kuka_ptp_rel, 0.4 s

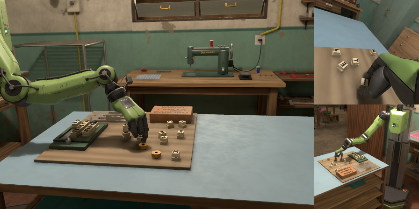R joints 23 29 78 -75 62, 580 -452 38, 15 7 -99, 43 -90 0, 16, tips 14 25 125, 15 69 126, 6 44 74, -10 40 66. Torso joints 734. Base. Camera 431 -1369 407, 21 94 -27, 97 -23 -3

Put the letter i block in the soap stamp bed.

PTP_REL {A1 3.12, A2 -0.51, A3 -0.87, A4 -2.60, A5 -17.20}
